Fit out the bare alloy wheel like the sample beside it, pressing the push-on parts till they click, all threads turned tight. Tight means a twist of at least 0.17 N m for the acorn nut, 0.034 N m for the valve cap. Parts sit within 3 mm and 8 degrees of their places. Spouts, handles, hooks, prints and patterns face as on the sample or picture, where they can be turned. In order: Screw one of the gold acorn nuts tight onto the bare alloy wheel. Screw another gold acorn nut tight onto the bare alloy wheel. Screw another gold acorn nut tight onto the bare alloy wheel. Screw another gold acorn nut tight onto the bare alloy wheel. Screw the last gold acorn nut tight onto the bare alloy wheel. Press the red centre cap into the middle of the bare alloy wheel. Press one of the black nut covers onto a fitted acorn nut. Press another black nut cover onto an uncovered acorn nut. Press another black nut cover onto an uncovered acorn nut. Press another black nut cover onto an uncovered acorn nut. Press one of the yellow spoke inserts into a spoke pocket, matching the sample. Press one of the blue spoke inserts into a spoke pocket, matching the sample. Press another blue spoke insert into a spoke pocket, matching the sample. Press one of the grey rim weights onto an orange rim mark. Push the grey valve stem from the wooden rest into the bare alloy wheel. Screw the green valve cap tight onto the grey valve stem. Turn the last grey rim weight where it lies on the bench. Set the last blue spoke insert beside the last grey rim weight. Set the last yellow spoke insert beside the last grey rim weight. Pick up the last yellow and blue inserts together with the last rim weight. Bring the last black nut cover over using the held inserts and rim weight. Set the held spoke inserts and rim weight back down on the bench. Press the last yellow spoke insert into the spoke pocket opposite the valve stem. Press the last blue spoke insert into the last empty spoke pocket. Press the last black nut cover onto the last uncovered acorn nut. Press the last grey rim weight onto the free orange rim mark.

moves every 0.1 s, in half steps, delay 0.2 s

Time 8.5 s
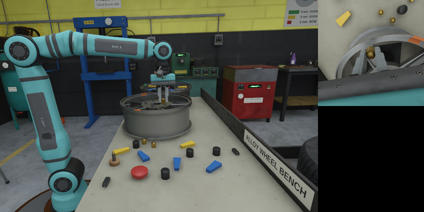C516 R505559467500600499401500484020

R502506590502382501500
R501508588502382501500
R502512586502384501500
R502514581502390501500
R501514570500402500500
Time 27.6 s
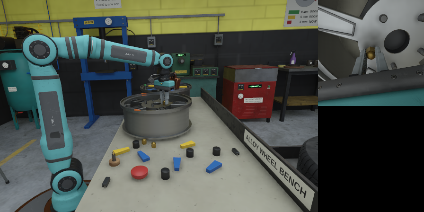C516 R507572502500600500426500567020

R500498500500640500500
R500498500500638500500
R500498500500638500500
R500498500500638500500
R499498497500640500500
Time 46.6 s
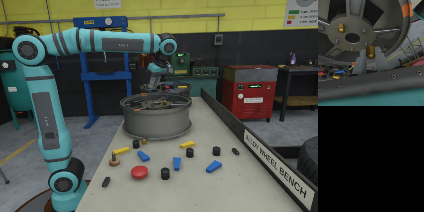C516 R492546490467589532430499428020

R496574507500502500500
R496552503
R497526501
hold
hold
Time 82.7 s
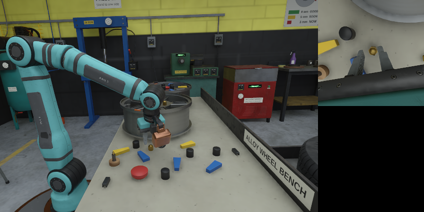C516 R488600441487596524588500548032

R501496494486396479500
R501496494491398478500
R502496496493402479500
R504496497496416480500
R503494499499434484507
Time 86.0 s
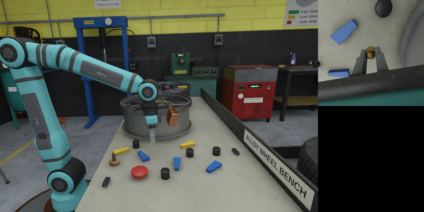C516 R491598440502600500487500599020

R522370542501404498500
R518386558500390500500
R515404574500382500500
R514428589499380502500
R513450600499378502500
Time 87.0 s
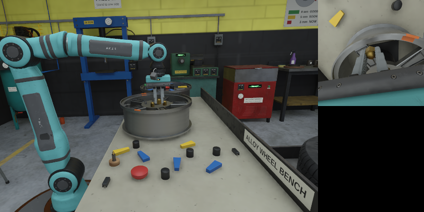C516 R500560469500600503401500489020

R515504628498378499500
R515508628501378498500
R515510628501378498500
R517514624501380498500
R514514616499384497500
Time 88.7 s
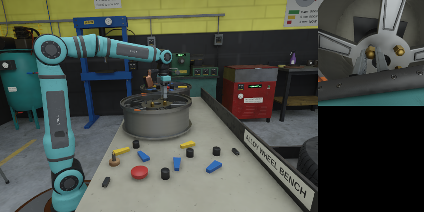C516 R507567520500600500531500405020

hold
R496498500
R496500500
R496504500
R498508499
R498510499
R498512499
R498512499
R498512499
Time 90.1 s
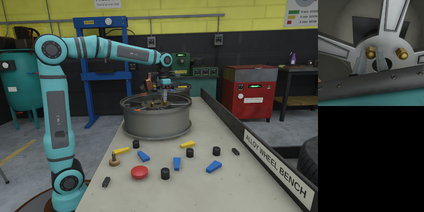C516 R507572520500600500531500405020

R498500499500514500500
R498500499500534500500
R498500499500572500500
R498500499501604498500
R498500499501628498500
R498500499500636500500
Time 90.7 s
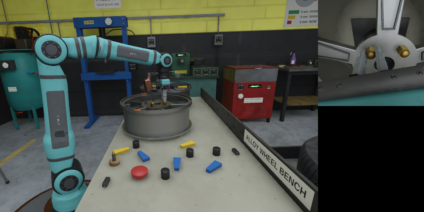C516 R507572520500600500515500401020

R498500499500638500500
R498500499500638500500
R499500497500638500500
R497500496500640500500
R497500496498640499500
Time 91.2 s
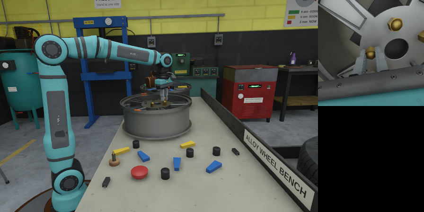C516 R507572521500600500429500430020

R497500496498640499500
R496500496498638499500
R496500496500638500500
R496500496500638500500
R495500497500640500500
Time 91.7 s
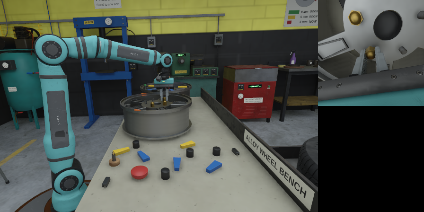C516 R507572521500600500402500522020

R495500497499640502500
R493500496499640502500
R493500496499638502500
R493500496499638502500
R492500498499638502500
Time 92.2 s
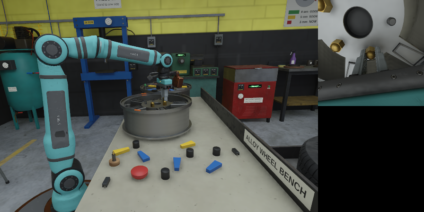C516 R508572520500600500457500590020

R494500499499640502500
R494500499499640502500
R494500499499638502500
R493500501500638500500
R493500501500638500500
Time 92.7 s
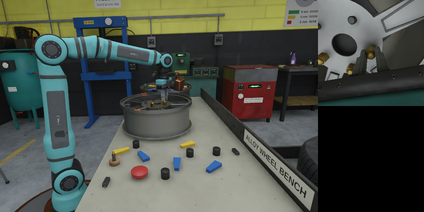C516 R508572520500600500561500579020

R495500502502640501500
R495500502502640501500
R495500502502638501500
R495500502502632501500
R496500503502606501500
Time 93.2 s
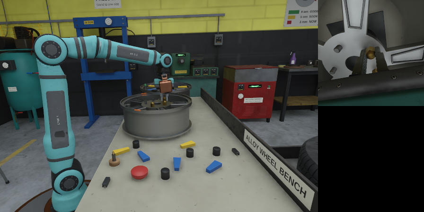C516 R507572520500600500600500492020

R497500501502572501511
R497500501500538500500
hold
hold
hold
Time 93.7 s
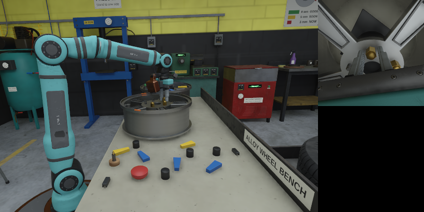C516 R507573520500600500571500430031

hold
R498496499502456501500
R498496499502412501500
R498496499500376500500
R497498501501366498500
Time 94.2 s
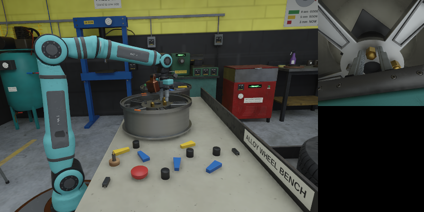C516 R507573520500600500577500436031

R497498501501364498500
R496498500500364500500
R496496498500364500500
R496496498500366500500
R498496499501366498500
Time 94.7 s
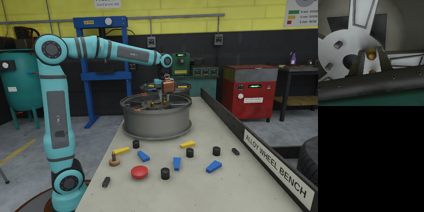C516 R507573520500600500596500527031

R498498499501364498500
R498498499501364498500
R498498499500364500500
R498498499500364500500
R498498499500364500500
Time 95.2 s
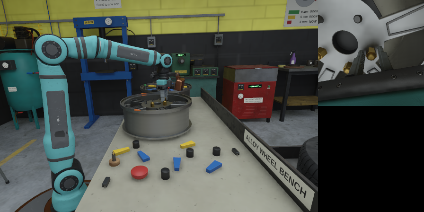C516 R507573520500600500540500592031

R496498498500364500500
R496496498500364500500
R496496498502364501500
R498496499502364501500
R498498499502366501500
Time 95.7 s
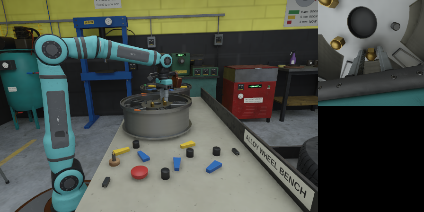C516 R507573520500600499445500584031

R497498501500366500500
R497498501500364500500
R498496499500364500500
R498496499500364500500
R498498499500364500500
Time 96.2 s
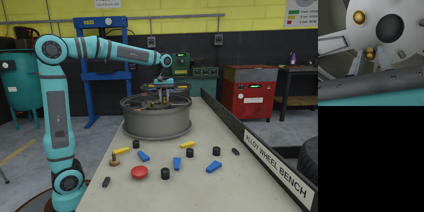C516 R507573520500600500400500501031

R498498499500364500500
R498498499500370500500
R498496499500398500500
R496498498500430500500
R496498498500464500500
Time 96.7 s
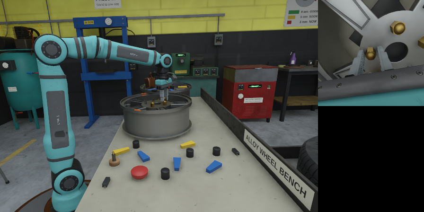C516 R507573520500600500451500413031

hold
hold
R497496501500500500469
hold
hold
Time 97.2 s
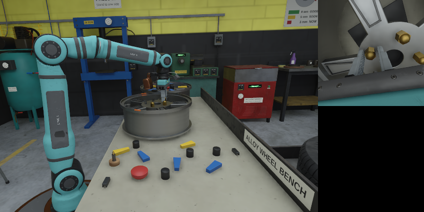C516 R507573520500600500473500404031

hold
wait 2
R498498499500544500500
R498498499500588500500
R496498498500624500500
R496498498500634500500
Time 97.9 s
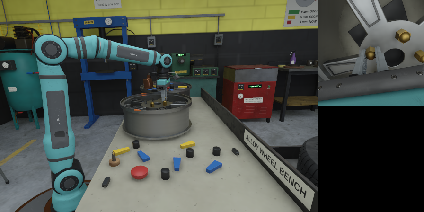C516 R507573520500600500462500407020

R496498498500634500500
R496498498500636500500
R496498498500636500500
R496498498500636500500
R496498498500636500500
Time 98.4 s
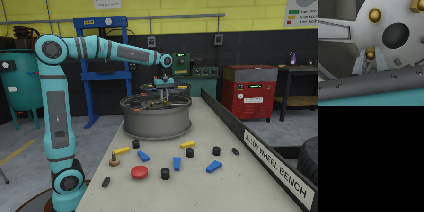C516 R507573520500600500402500478020

R495498497500636500500
R495498497500636500500
R495498497500636500500
R495498497500636500500
R495498497500636500500
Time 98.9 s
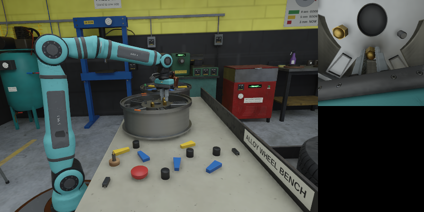C516 R508573520500600500422500562020

R495498497500636500500
R494498499500636500500
R494498499500636500500
R494498499500634500500
R494498499500634500500
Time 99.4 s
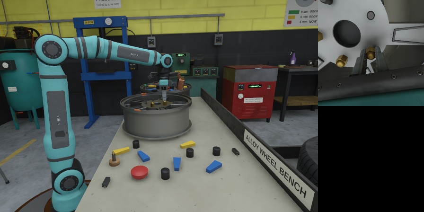C516 R508573520500600500519500598020

R494498499500636500500
R494498499500636500500
R496498500500636500500
R496498500500636500500
R496498500500636500500
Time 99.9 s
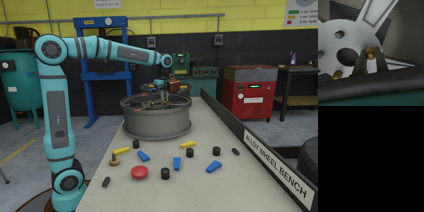C516 R507573520500600500588500548020

R496498500500636500500
R496498500500630500500
R496498500500604500500
R496498500500570500511
R497498501502536501500
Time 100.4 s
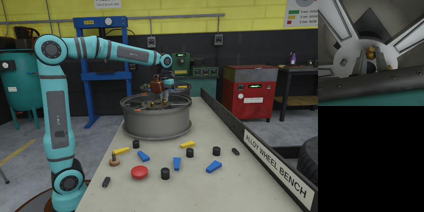C516 R507573520500600500584500446020

hold
hold
R498496499500500500500
hold
hold
hold
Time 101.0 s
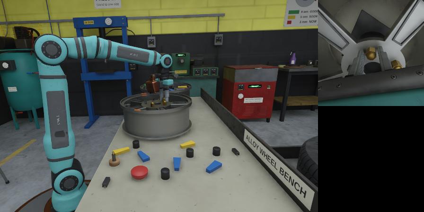C516 R507573520500600500569500428031

R496498498500456500500
R496498498500412500500
R496498498500376500500
R497498501500366500500
R497498501501364498500
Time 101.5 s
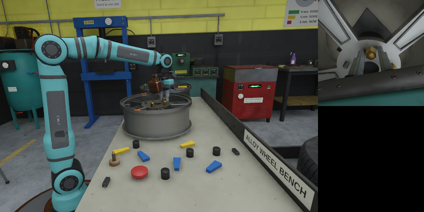C516 R507573520500600500587500451031

R497498501501364498500
R498496499501364498500
R498496499500364500500
R498498499500364500500
R498498499500364500500
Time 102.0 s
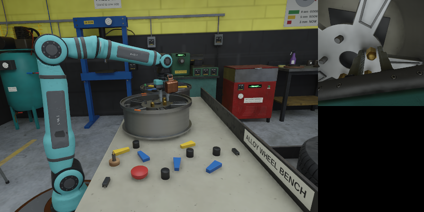C516 R507573520500600500589500545031

R496498498501364498500
R496496498501364498500
R496496498501364498500
R498496499500366500500
R498498499500366500500
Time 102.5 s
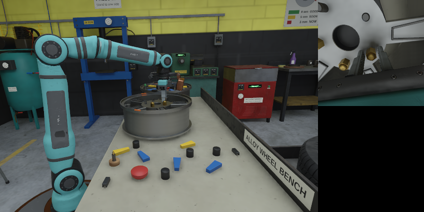C516 R507573520500600500511500599031

R498498499500364500500
R498498499500364500500
R498498499502364501500
R498498499502364501500
R498498499502364501500
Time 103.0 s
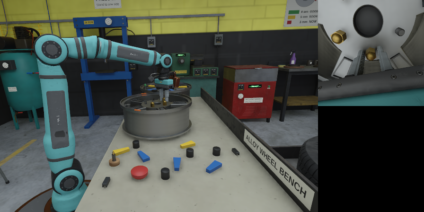C516 R507573520500600499430500572031

R496496498500364500500
R496496500500364500500
R497496501500364500500
R498498499500364500500
R498498499500366500500
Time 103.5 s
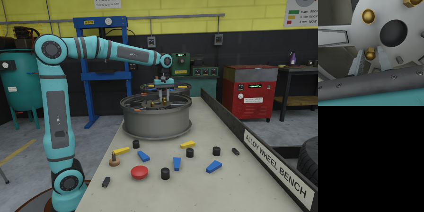C516 R507573520500600500404500471031

R498498499500370500500
R498498499500398500500
R498498499500430500500
R498498499500464500500
hold
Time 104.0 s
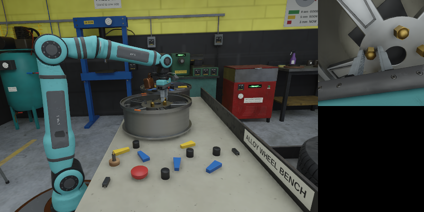C516 R507573520500600500462500407031

hold
R496496498500500500469
hold
hold
hold
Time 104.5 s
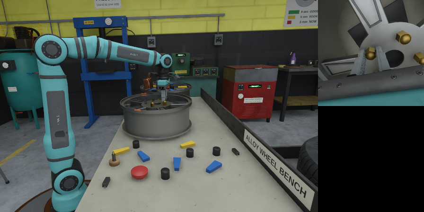C516 R507573520500600500473500404020

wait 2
R496496498500544500500
R496498498500588500500
R496498498500624500500
R496498498500634500500
R496498498500636500500
R496498498500638500500
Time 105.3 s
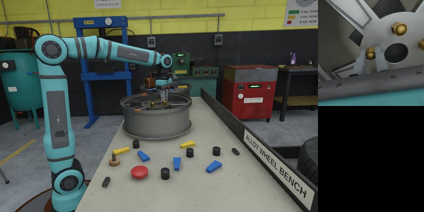C516 R507573520500600500439500421020

R496498498500638500500
R496498498500638500500
R496498498500638500500
R496498498500638500500
R495498497500638500500
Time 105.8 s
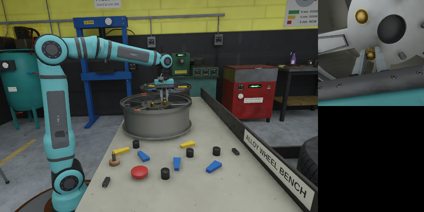C516 R507573520500600500400500497020

R495498497500638500500
R495498497500638500500
R495498497500636500500
R495498497500636500500
R494498499500636500500
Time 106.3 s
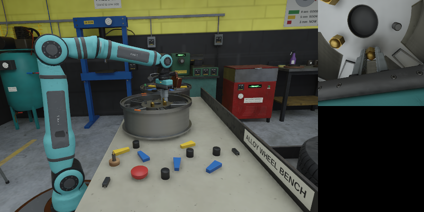C516 R507573520500600500451500587020

R494498499500638500500
R494498499500638500500
R494498499500638500500
R496498500500638500500
R496498500500638500500
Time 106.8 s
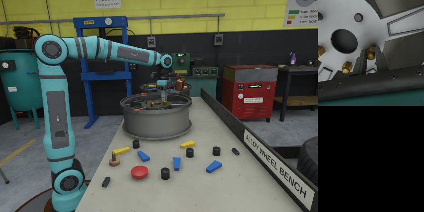C516 R507573520500600500545500589020

R496498500500638500500
R496498500500638500500
R496498500500636500500
R496498500500636500500
R496498500500632500500
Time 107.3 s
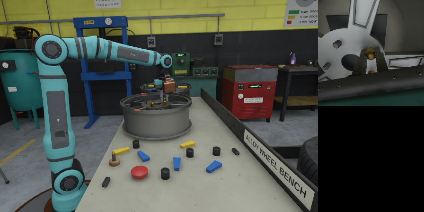C516 R507573520500600500598500521020

R496498500500606500500
R496498500500572500511
R496496500500538500500
hold
hold
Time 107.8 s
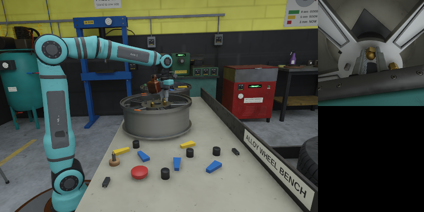C516 R507573520500600500577500436020

R498498499
hold
hold
R498498499500456500500
R498498499500412500500
R498498499500374500500
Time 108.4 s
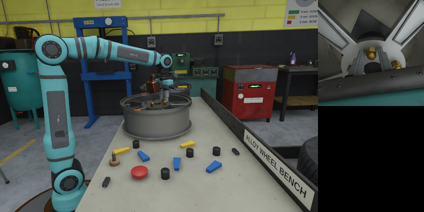C516 R507573520500600500570500428031

R498496499500366500500
R496496498500364500500
R496496498500364500500
R496498498501362498500
R497498501501362498500
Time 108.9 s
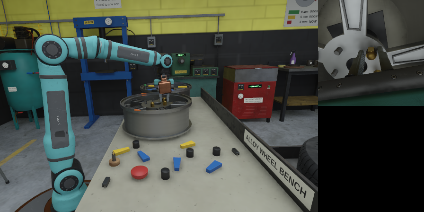C516 R507573520500600500600500498031

R497498501500362500500
R497498501500368500500
R498498499500396500500
R498496499502430501500
R496496498500464500500
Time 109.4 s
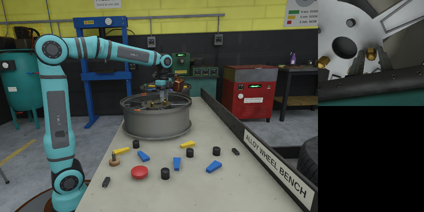C516 R507573520500600500549501587031

hold
R498498499
R498498499501500498469
hold
hold
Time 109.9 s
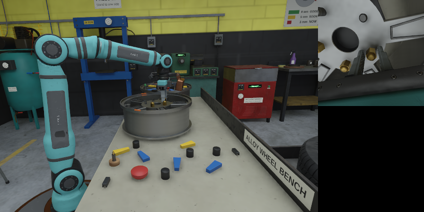C516 R507573520500600499527501596031

hold
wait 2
R496498498500544500500
R496498498500586500500
R496498498500620500500
R496498498500628500500
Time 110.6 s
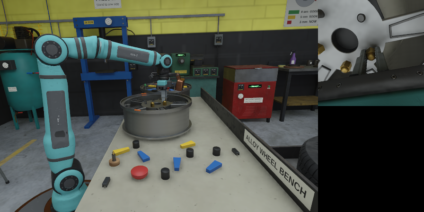C516 R507573520500600500531500595020

R496498498500616500500
R496498498500600500500
R496498498500578500500
R496498498500560500500
R496498498500542500500
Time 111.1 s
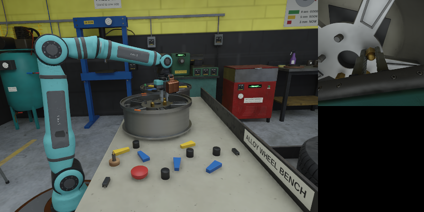C516 R507573520500600500593500536020

R496498498500528500500
R496496498500516500500
hold
hold
hold
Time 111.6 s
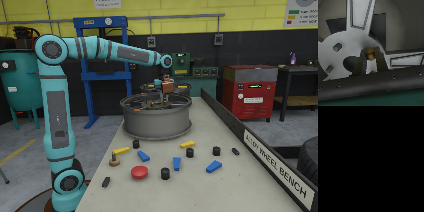C516 R507573520500600500599500513020

R496496498500504500511
hold
hold
R496498498
hold
hold
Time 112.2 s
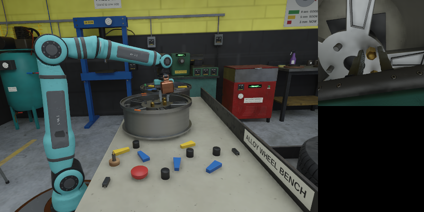C516 R507573520500600500599500511031

hold
R497478501
R495458502
R487440509500494500500
R476438517502488501500
R463448531502470501500
